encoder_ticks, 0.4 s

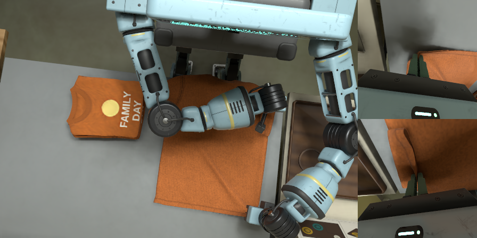R joints 104 -17 -96 96 -103 83 111, 264 187 817, -6 10 -99, 2 -99 -10, 5. L joints 98 28 -66 72 -105 92 33, 616 185 838, 0 -15 -99, -10 -98 15, 2. Torso joints 382. Base. Camera 476 -81 2002, -11 -1 -99, -12 99 0
3232,1860,960,3135,871,2997,3313,5,3165,2367,1300,2865,853,3095,2427,2,382,0,0,2048

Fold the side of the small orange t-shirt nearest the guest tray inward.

3235,1863,966,3140,874,2999,3313,6,3165,2367,1300,2865,853,3095,2428,0,382,0,0,2048
